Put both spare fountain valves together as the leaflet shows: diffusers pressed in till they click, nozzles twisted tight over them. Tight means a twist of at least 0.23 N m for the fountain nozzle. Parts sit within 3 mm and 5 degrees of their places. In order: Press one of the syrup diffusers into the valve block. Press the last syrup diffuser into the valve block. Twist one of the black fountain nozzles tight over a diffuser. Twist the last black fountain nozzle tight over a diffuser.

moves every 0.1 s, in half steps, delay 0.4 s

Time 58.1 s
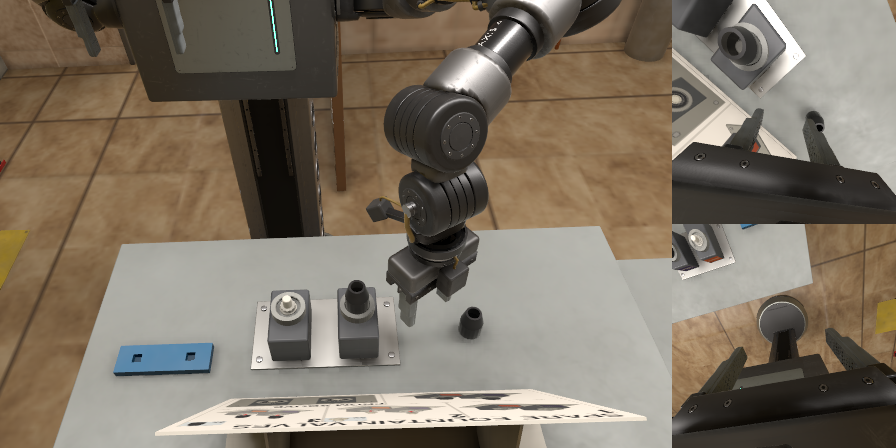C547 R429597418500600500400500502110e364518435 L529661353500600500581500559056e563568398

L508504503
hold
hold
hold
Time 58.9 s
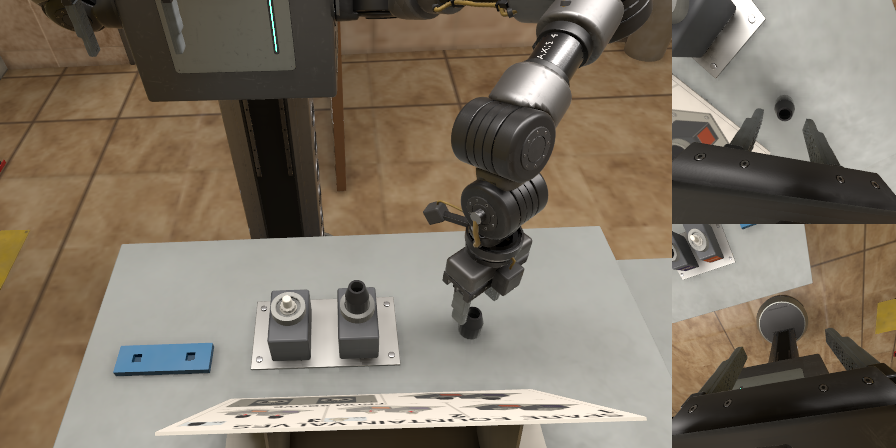C547 R429597418500600500400500502110e364518435 L545668357500600500581500559056e576574405

L500546500e503540492
L502534501e502530494
L499516502500500500500e500510497
Le498502499
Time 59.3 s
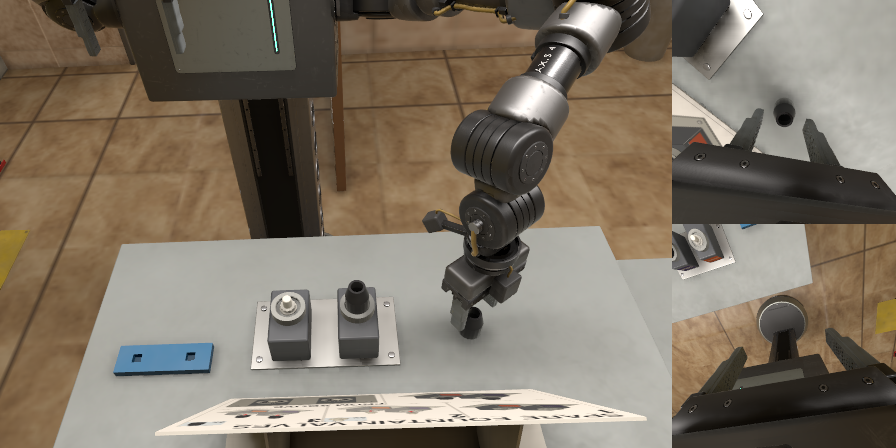C547 R429597418500600500400500502110e364518435 L545673357500600500581500559056e576578403

hold
L500500500500500500460
L500500500500500500460
L500500500500500500460
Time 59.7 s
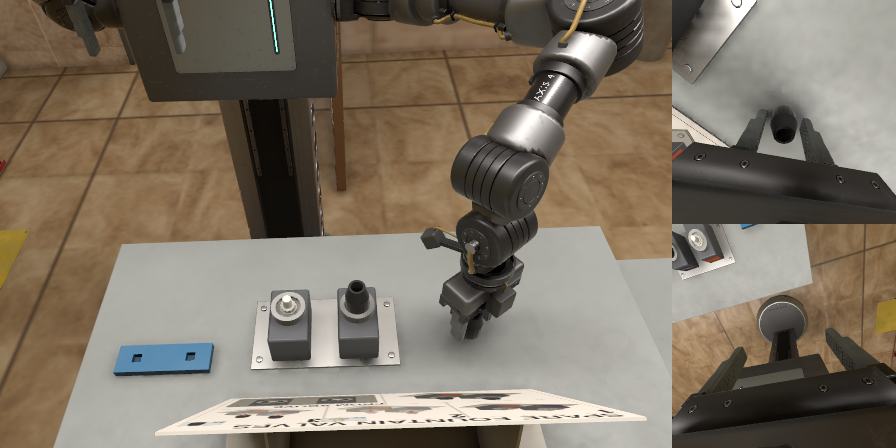C547 R429597418500600500400500502110e364518435 L545681357500600500581500559047e576584402

L500500500500500500466
hold
hold
L491482505
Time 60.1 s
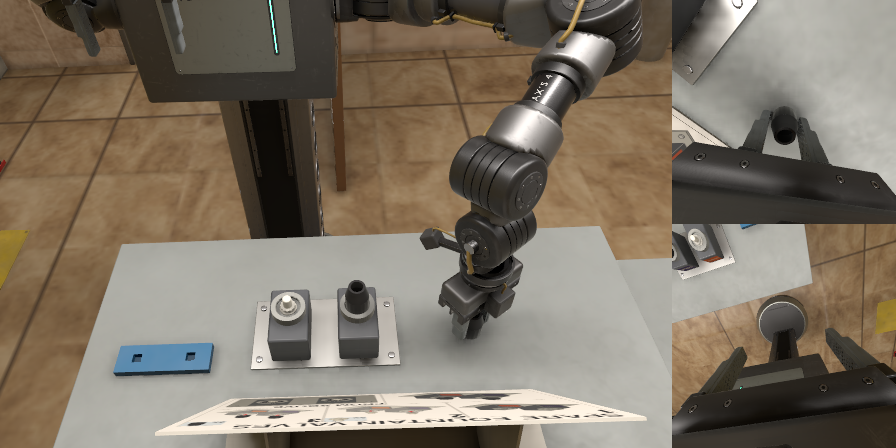C547 R429597418500600500400500502110e364518435 L545681357500600500581500559034e576584402

L476464512
L449450521
L423448531
L408450538
L404452540
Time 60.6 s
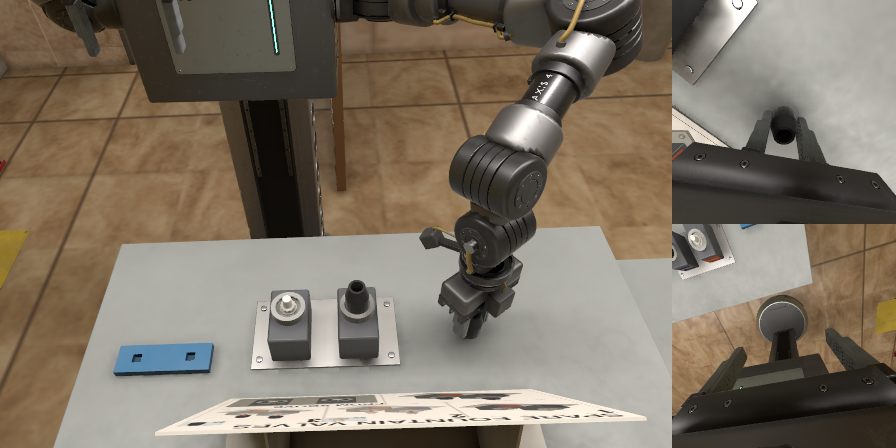C547 R429597418500600500400500502110e364518435 L544679358500600500581500559033e576583402

L405456538e453464479
L402456538e444460477
L397456532
L395460522e421456475
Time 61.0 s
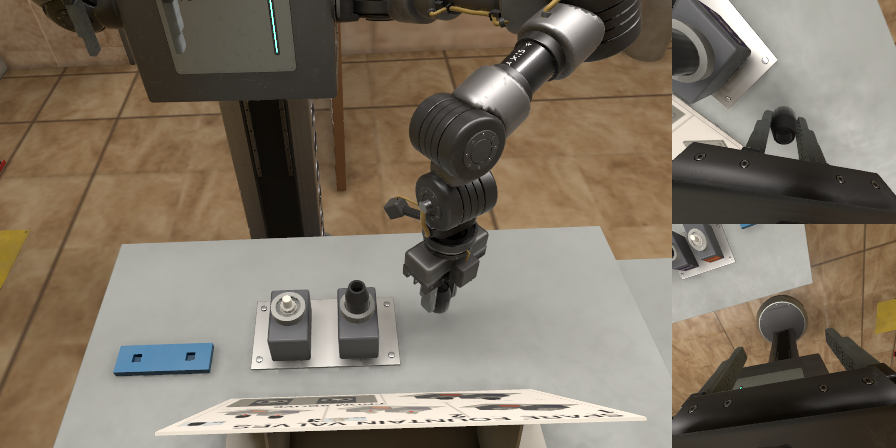C547 R429597418500600500400500502110e364518435 L530669364500600500581500559033e572577401

L393466501e406454475
L396472481e401466474
L403484458e402488473
L414494441
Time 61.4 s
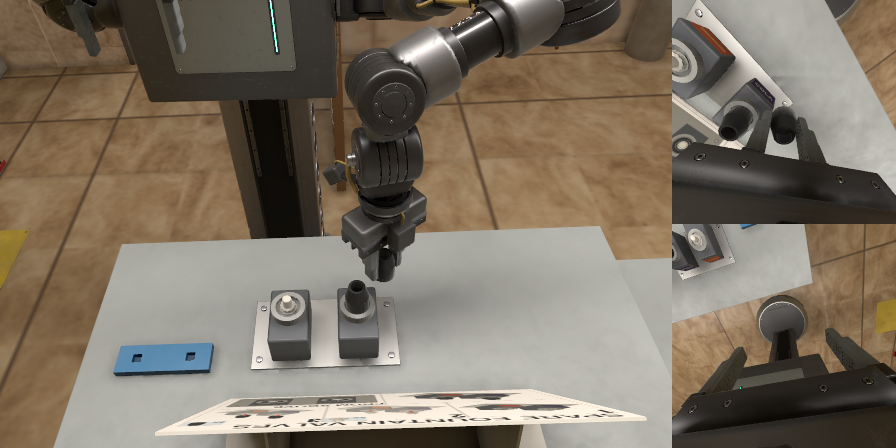C547 R429597418500600500400500502110e364518435 L510660371500600500581500559033e561569396

L434502439
L455506447
L478504470
hold
